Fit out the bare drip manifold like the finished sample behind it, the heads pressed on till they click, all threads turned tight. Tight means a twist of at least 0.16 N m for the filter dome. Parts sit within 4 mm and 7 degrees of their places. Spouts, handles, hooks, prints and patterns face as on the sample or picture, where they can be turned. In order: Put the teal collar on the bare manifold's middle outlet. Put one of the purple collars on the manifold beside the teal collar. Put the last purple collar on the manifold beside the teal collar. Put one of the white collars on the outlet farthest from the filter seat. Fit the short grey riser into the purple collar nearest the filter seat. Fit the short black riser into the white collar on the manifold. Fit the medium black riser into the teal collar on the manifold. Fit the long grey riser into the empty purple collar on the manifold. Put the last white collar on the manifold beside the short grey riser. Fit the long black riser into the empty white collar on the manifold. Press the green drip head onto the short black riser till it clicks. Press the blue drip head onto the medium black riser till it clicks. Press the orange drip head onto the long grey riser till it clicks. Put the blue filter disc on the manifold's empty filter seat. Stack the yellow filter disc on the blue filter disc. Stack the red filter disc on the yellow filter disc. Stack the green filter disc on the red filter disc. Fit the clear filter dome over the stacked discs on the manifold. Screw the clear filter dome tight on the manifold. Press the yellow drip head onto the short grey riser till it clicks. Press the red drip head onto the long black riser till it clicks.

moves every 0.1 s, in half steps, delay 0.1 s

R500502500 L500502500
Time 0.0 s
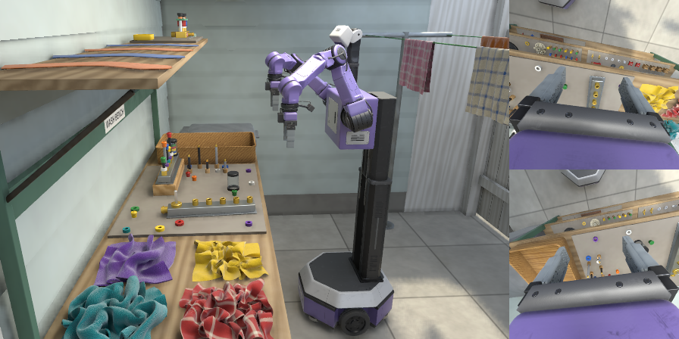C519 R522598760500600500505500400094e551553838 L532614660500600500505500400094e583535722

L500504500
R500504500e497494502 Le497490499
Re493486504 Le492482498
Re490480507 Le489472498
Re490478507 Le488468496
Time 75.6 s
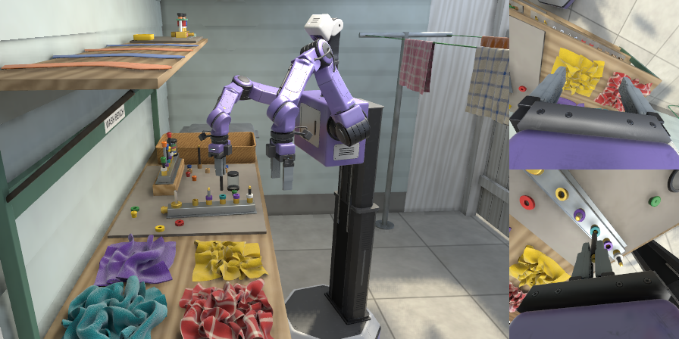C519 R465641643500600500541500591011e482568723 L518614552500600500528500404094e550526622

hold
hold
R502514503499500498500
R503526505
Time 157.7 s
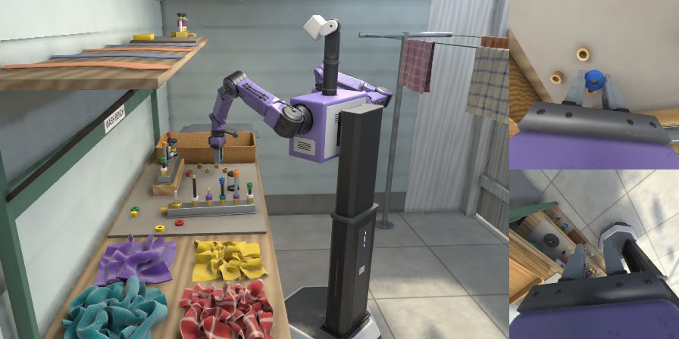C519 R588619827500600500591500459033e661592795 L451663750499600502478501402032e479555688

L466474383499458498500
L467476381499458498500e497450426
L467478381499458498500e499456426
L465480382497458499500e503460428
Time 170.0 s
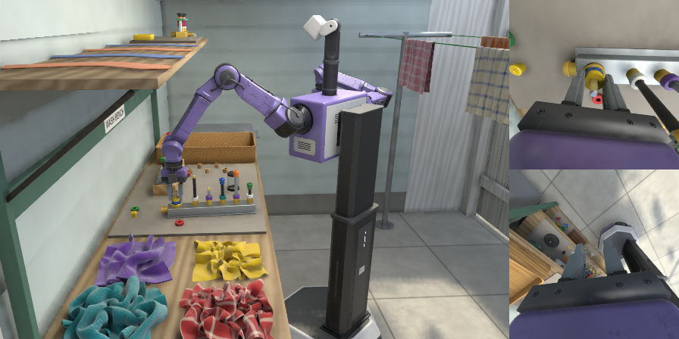C519 R588619827500600500591500459033e661592795 L420665638500600500600500496043e472546645

hold
L500494500
L500478500
L502452496
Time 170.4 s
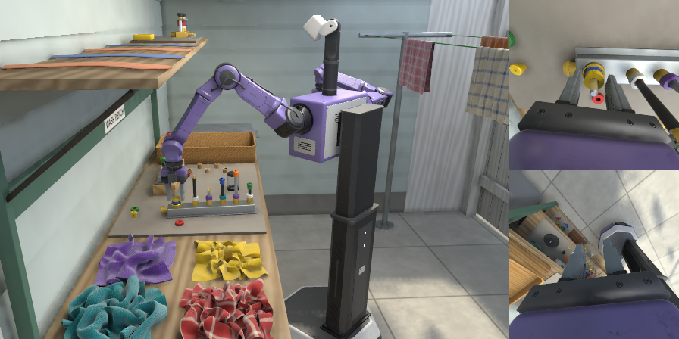C519 R588619827500600500591500459033e661592795 L420664638500600500600500496043e473545645

L503426491500498500500
L511430469500492500507
L517462439500486500500
L523510415500482500500e506500455
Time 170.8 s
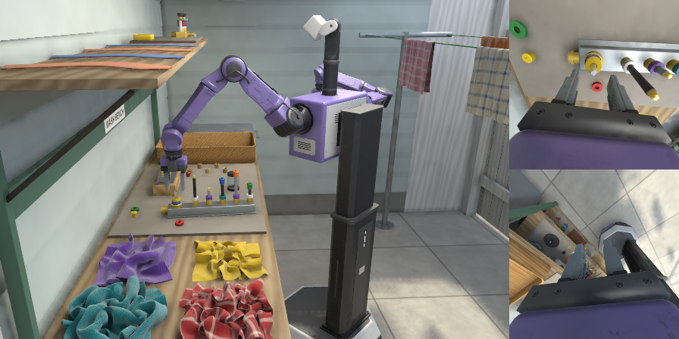C519 R588619827500600500591500459033e661592795 L422652633499600500600501500050e480538643

L521554412500482500500e486524447
L519582423499484498500
L514592438499486498500
L512582456500490500500
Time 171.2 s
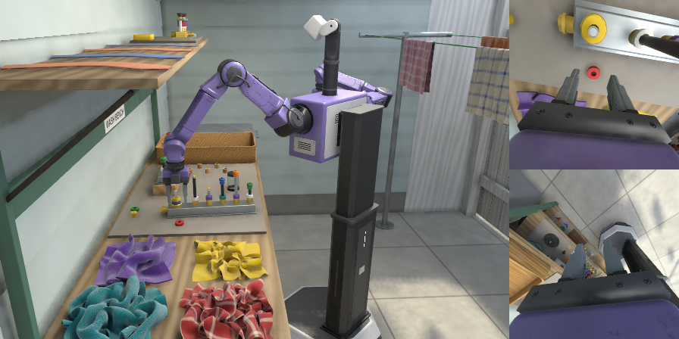C519 R588618827500600500591500459033e661592795 L425664618500600500599500511050e475544634

L510564475
L504540488
hold
hold
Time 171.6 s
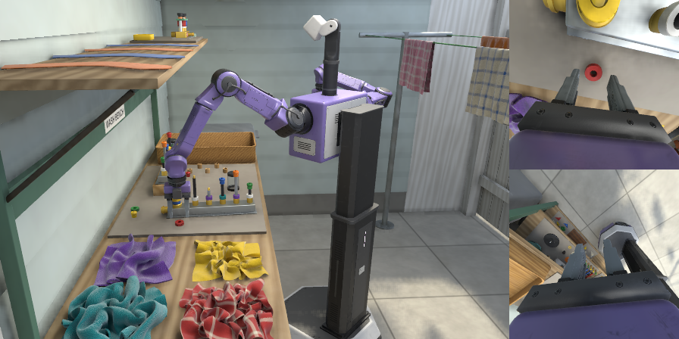C519 R588619827500600500591500459033e661592795 L426673614500600500599500513050e472550631

hold
hold
L500518500500498500500
L499534498
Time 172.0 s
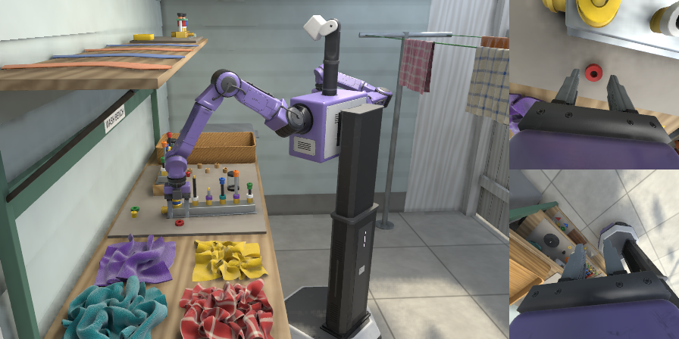C519 R588619827500600500591500459033e661592795 L426673614500600500599500513050e472550631

L499544498
L499540498
L500526500
L500512500
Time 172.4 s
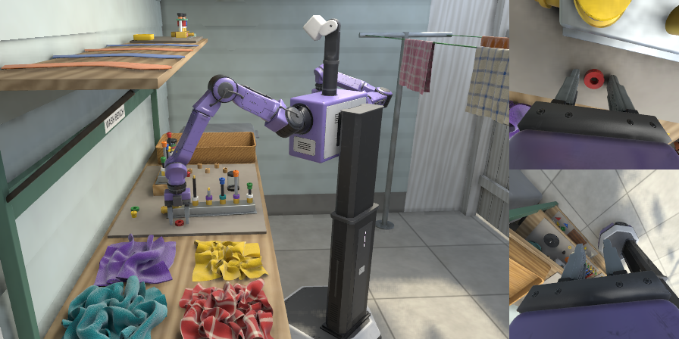C519 R588619827500600500591500459033e661592795 L426680614500600500599500514050e469555630

hold
hold
L500502500500500500460
L500502500500500500460
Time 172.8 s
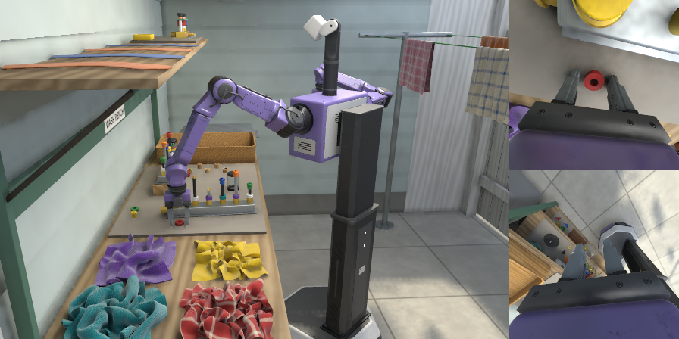C519 R588619827500600500591500459033e661592795 L426681614500600500599500514033e469555630

L500502500500500500467
hold
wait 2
L500488500
L501470502
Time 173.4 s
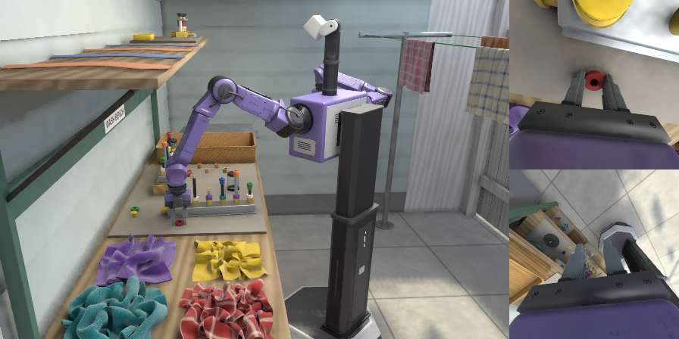C519 R588619827500600500591500459033e661592795 L426680614500600500599500514033e469555630

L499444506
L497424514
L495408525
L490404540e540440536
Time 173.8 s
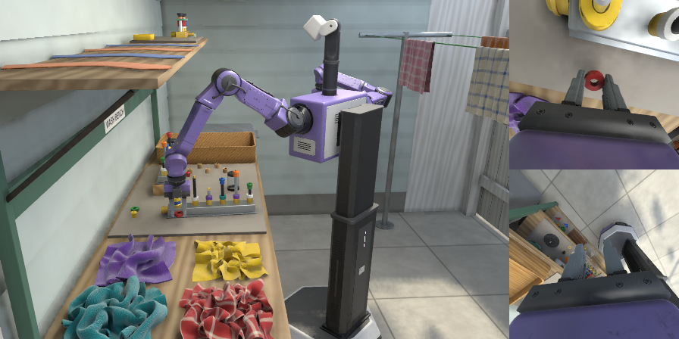C519 R588619827500600500591500459033e661592795 L426667617499600500599501514033e474546634

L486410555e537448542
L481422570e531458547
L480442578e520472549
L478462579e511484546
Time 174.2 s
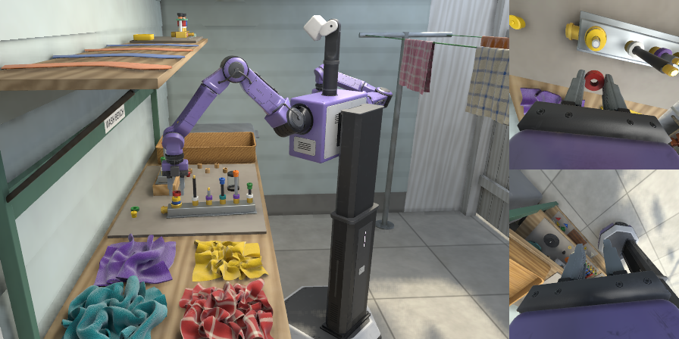C519 R588619827500600500591500459033e661592795 L422651628500600500599500514033e480537642

L484486563e501496535
L488502544e495502522
L495510522e494504509
L497508507500500500500
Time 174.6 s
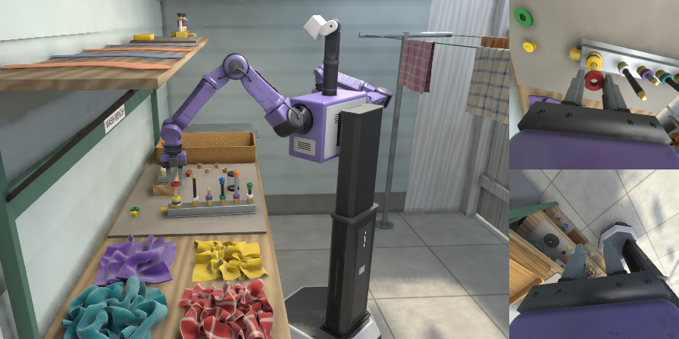C519 R588619827500600500591500459033e661592795 L420650638500600500599500514033e480537648

L500504500
hold
hold
L500516500
L499528498
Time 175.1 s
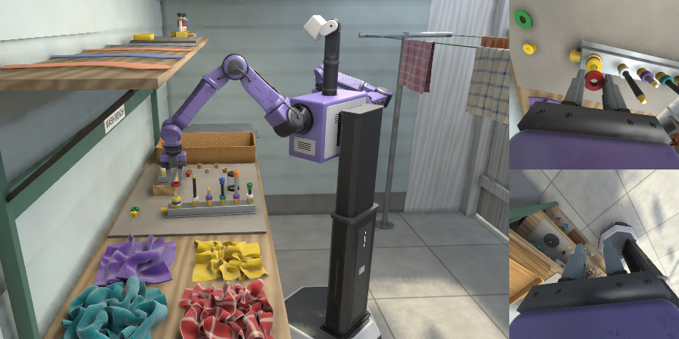C519 R588619827500600500591500459033e661592795 L420650638500600500599500514033e479538648

L499534498
L499532498
L500536500
L500540500
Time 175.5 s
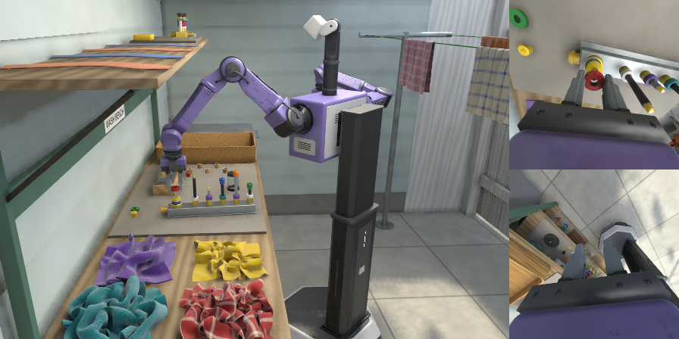C519 R588619827500600500591500459033e661592795 L420656638500600500599500514033e476541648

L500538500
L499532498
L500520500
hold
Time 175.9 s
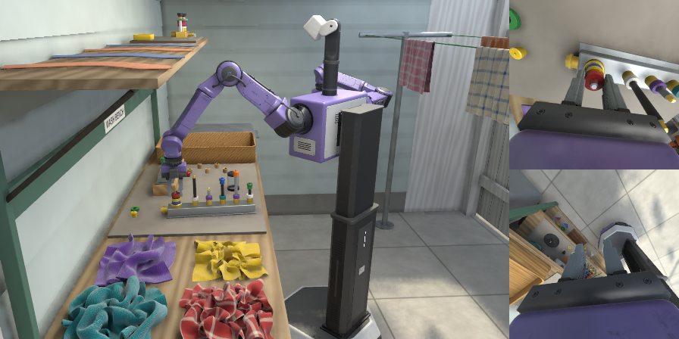C519 R588619827500600500591500459033e661592795 L419662638500600500599500514033e473544647

hold
L502502499500500500510
L500502500
hold
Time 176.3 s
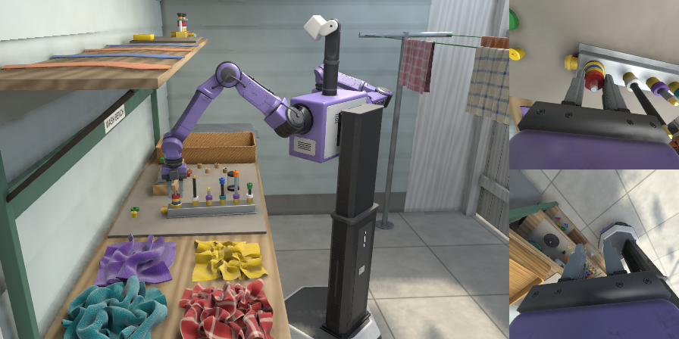C519 R588619827500600500591500459033e661592795 L420662638500600500599500514043e473544647

hold
L500500500
L500486500
L497468499500502500500
L483444504497508499500
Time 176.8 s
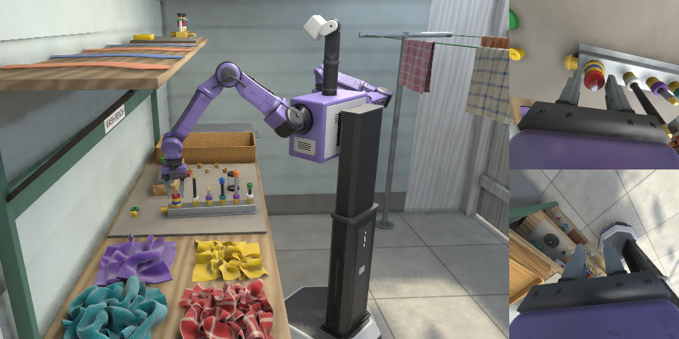C519 R588619827500600500591500459033e661592795 L419661638500600500599500514043e475543647

L467434508494516499507
L443448511493526500500
L426476515490534499500
L416506514488538500500
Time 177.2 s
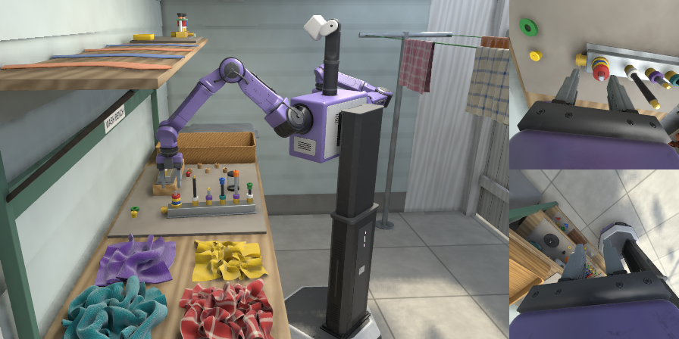C519 R588619827500600500591500459033e661592795 L412650639500600496600500502050e475542650

L413522517488538500500
L414534516489540502500
L414540516489540505500
L414550516489540505500
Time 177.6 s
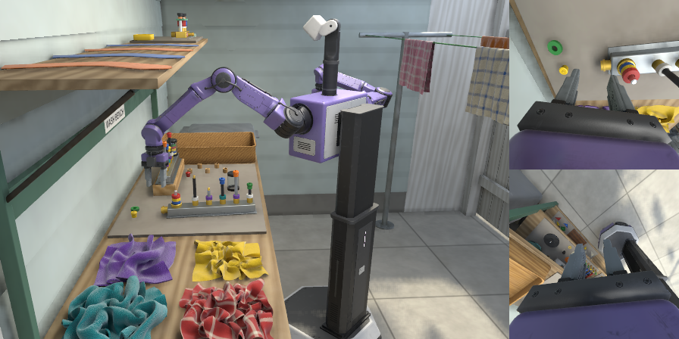C519 R588619827500600500591500459033e661592795 L396654642498599489597499477050e466555653

L414558518489540505500
L418566518492536505500
L428572514493532507500
L448564508494522506500
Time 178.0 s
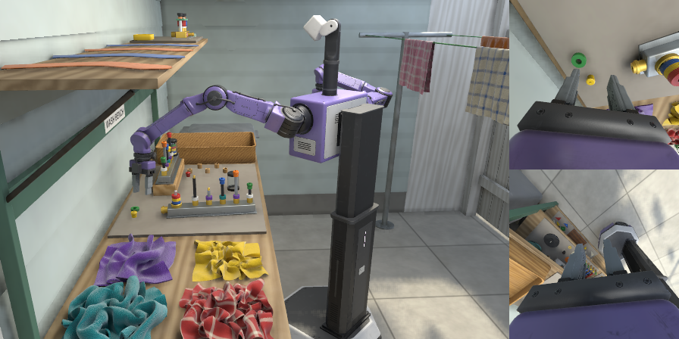C519 R588619827500600500591500459033e661592795 L381664645493598484589499454050e459574655

L470550505498514504500
L488528503
hold
L500504500
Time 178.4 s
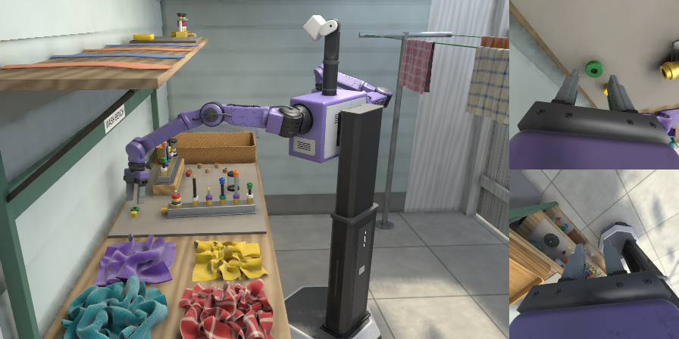C519 R588619827500600500591500459033e661592795 L376672646490598482585499447050e458584655

hold
hold
L497518495498500501500
L493532490
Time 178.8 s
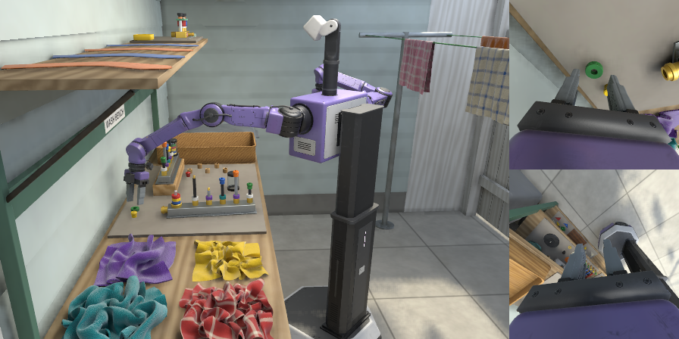C519 R588619827500600500591500459033e661592795 L376672646489598483585500447050e458584655

L493544490
L497542495501500502500
L500528500
hold
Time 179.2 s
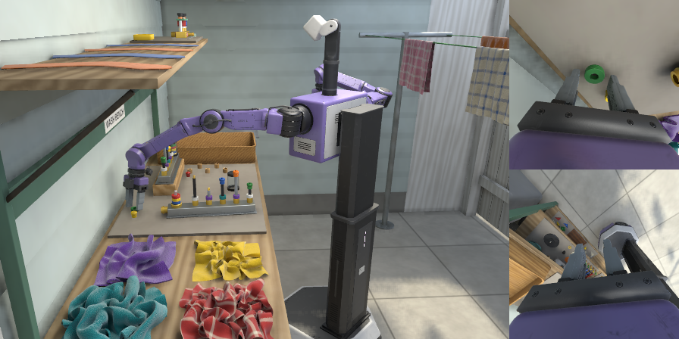C519 R588619827500600500591500459033e661592795 L375679644489598482585500447050e457591655

hold
L500502500
L499504498500500500460
L499504498500500500460
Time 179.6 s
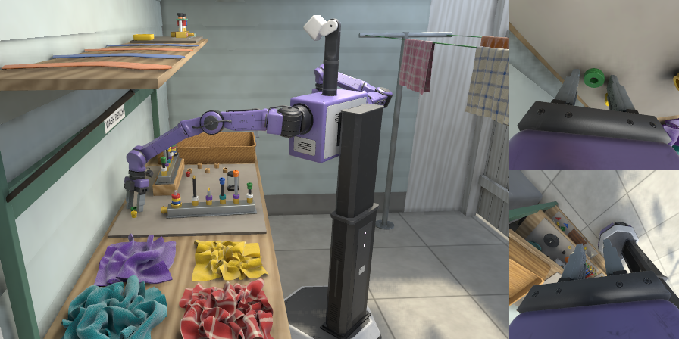C519 R588619827500600500591500459033e661592795 L375680645488598482585501447050e457591655

L500502500500500500462
hold
hold
hold
L500486500
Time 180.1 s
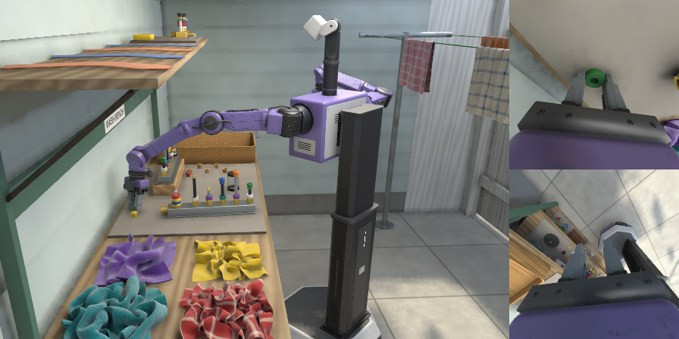C519 R588619827500600500591500459033e661592795 L375680644488598482585500447032e457591655

L502466499
L519440497500504500500
L543422493498510501500
L569414488500516500500e533346488
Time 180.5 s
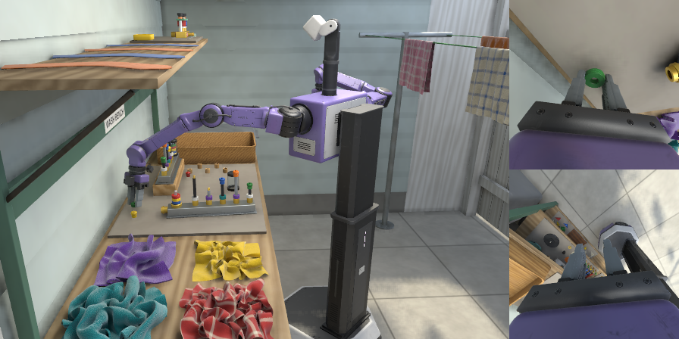C519 R588619827500600500591500459033e661592795 L378671644487598483583501444032e458577655

L586414484499518498500e549350480
L596422482499520498500
L601428482499520498500
L605436481499522498500
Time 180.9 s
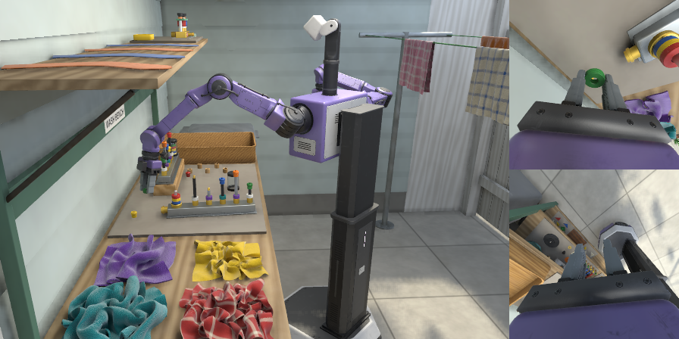C519 R588619827500600500591500459033e661591795 L394655641484598484575501434032e469550651

L608444482499524498500
L609460481499524496500
L603478482499522496500
L575504487501516497500
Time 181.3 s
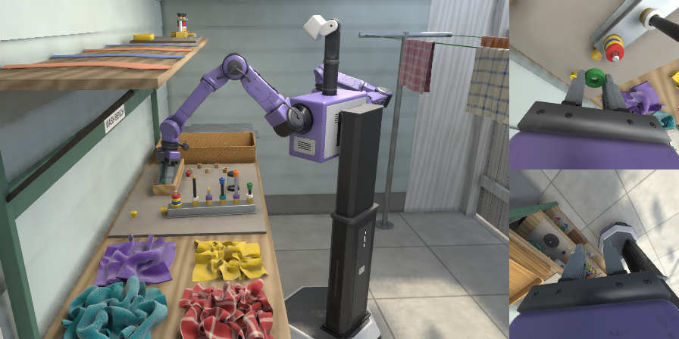C519 R588619827500600500591500459033e661592795 L414646638483598487565501424032e483534647

L543524493
L516524499499504498500
hold
L500504500
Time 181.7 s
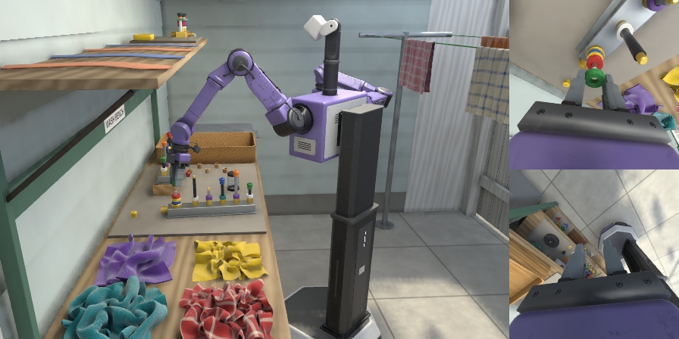C519 R588619827500600500591500459033e661592795 L420650638483598487561500421032e484533647

hold
hold
L500502500
L498504501
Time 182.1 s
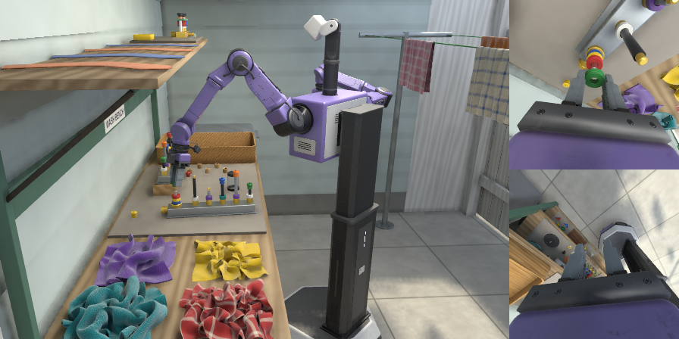C519 R588619827500600500591500459033e661592795 L420649637483598487561500421032e484533647

L497514499
L495524496
L497530495
L498530497
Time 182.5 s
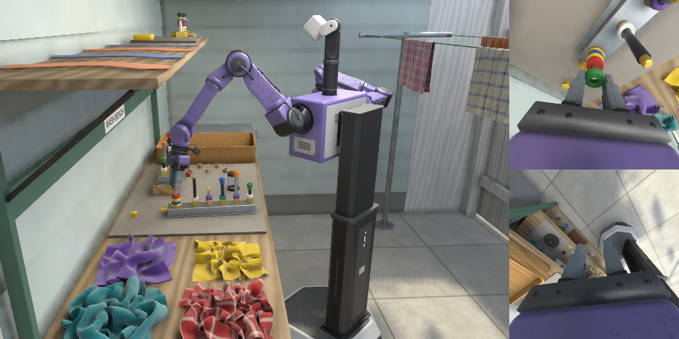C519 R588619827500600500591500459033e661592795 L419653637483598487561500421032e482535647

L500528500
L500526500
L500524500
L500522500
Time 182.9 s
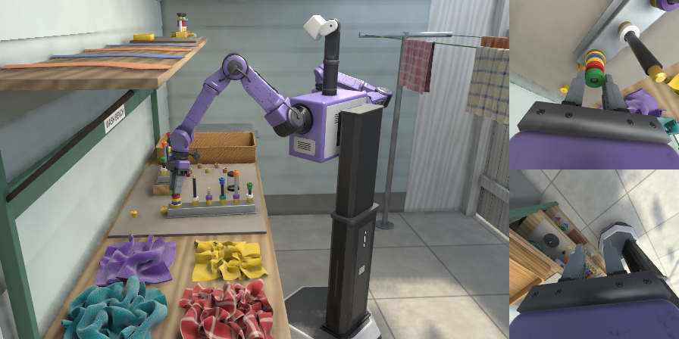C519 R588619827500600500591500459033e661592795 L419657637483598487561500421032e479537647

L500516500
hold
hold
hold
hold
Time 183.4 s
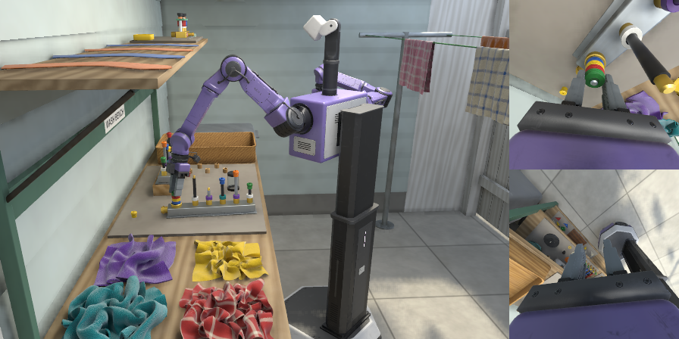C519 R588619827500600500591500459033e661592795 L419659637483598487561500421032e478538648

L500502500500500500511
hold
hold
hold
L500494500
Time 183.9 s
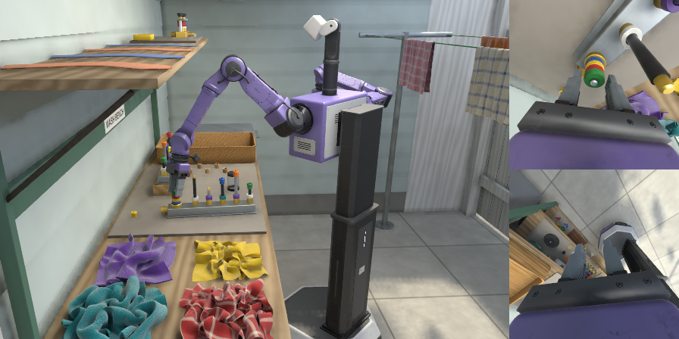C519 R588619827500600500591500459033e661592795 L419659637483598487561500421043e478538648

L500480500
L501456502e528474489
L504428507500498500500
L514408517502494499500
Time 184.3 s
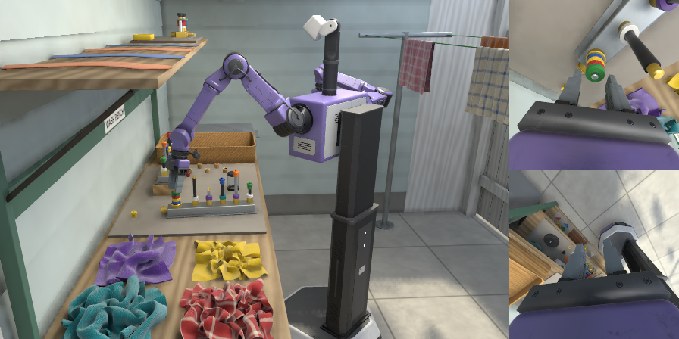C519 R588619827500600500591500459033e661592795 L419652637483598487562500421043e483534646

L529400533503488498500
L547412553502484496525
L562434572504478495500
L572458584504474492500e568470560
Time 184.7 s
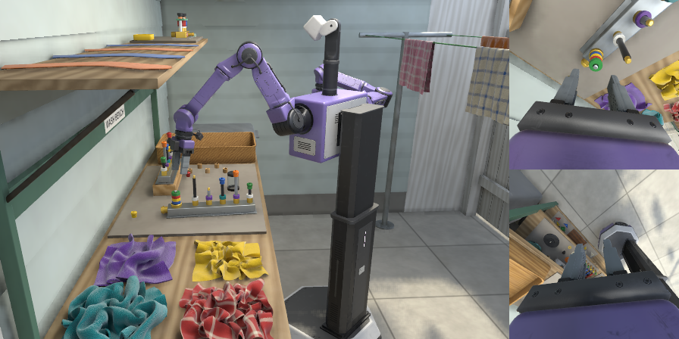C519 R588619827500600500591500459033e661592795 L426635646485598487569501427068e497525651

L579482591506472491500e562480565
L581502595507472493500
L581516595507470493500
L581526595508470495500
